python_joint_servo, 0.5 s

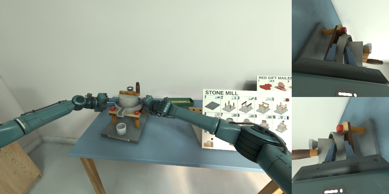R joints 76 15 -83 72 -145 26 -69, 679 73 141, 73 58 -35, -1 -51 -86, 28. L joints 74 52 -78 73 127 -26 15, 682 249 141, 71 -61 -36, -1 -52 85, 28. Torso joints 278. Base. Camera 120 7 476, 89 7 -45, 8 -100 0
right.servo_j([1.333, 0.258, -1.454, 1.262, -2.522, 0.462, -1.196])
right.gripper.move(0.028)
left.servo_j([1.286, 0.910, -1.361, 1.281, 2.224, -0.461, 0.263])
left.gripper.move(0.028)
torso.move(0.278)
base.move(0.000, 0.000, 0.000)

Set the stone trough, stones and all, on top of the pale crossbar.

right.servo_j([1.328, 0.261, -1.448, 1.263, -2.526, 0.438, -1.198])
right.gripper.move(0.043)
left.servo_j([1.257, 0.908, -1.317, 1.277, 2.256, -0.474, 0.210])
left.gripper.move(0.043)
